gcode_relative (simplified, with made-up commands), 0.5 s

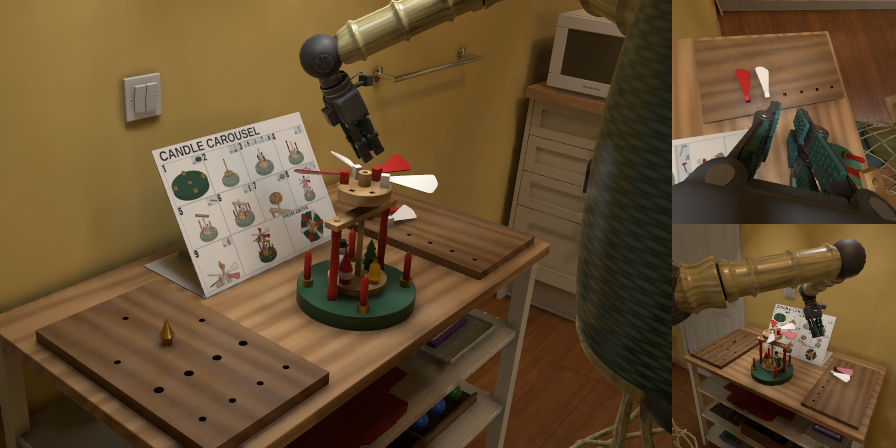R 691 -546 238, -35 -37 -86, -75 67 2, 20. Base. Camera 143 893 752, 36 -84 -41, -91 -41 6

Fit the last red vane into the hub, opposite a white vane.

G91 G1 X17.0 Y-95.8 Z-69.0 A0.4 B-0.3 C15.3 S20.1
